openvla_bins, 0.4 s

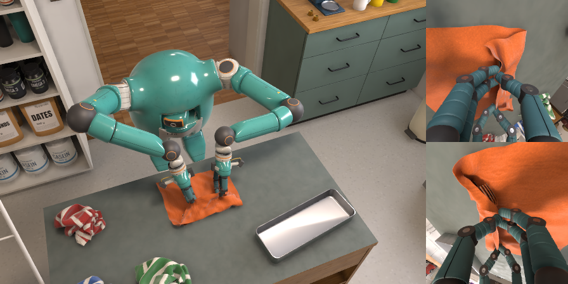R -79 216 1397, 28 80 53, -30 -45 84, 0, tips 0 2 143, 12 11 144, -12 7 147. L 29 189 1423, -5 89 45, 29 45 -85, 0, tips 0 4 145, 12 -4 147, -12 -2 147. Base. Camera 2101, -1 -66 -76

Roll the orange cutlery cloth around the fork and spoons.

128 128 128 128 128 128 0 128 128 128 128 127 128 128 128 128 128 128 128 128 128 128 0 128 128 128 128 128 128 128 128 128 128 128 128
